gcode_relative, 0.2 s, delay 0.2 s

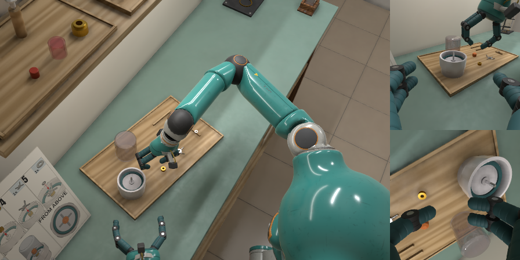R 535 -219 97, 32 4 -95, 83 47 30, 40, tips 0 -33 133, 12 24 131, -12 23 131. L 549 -7 116, 24 -96 -17, -97 -25 1, 108, tips 0 63 145, 12 -62 147, -12 -62 147. Base. Camera 460 494 1321, -3 -57 -82, -99 -7 9

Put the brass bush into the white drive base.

T1 G91 G1 X-7.1 Y-7.1 Z-8.9 A0.6 B1.9 C0.5 S26.0
T1 M100 (thumb) 0.0 3.9 0.0
